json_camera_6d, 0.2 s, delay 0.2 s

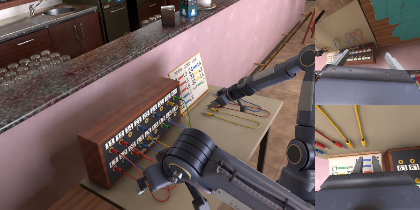R 271 -2 1431, -56 36 74, -59 45 -67, 26. L 11 178 686, -21 42 88, -89 30 -35, 110. Base. Camera 832, -8 -85 -51
{"right": {"position": [0.271, -0.002, 1.431], "rotation": [0.579, 0.814, 0.040, -0.589, 0.452, -0.669], "gripper": 0.026}, "left": {"position": [0.011, 0.178, 0.686], "rotation": [0.410, 0.856, -0.314, -0.888, 0.297, -0.351], "gripper": 0.110}, "base": [0.000, 0.000, 0.000]}

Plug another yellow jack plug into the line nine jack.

{"right": {"position": [0.281, 0.020, 1.451], "rotation": [0.576, 0.816, 0.047, -0.589, 0.454, -0.669], "gripper": 0.026}, "left": {"position": [0.011, 0.178, 0.686], "rotation": [0.411, 0.856, -0.314, -0.888, 0.297, -0.352], "gripper": 0.110}, "base": [0.000, 0.000, 0.000]}
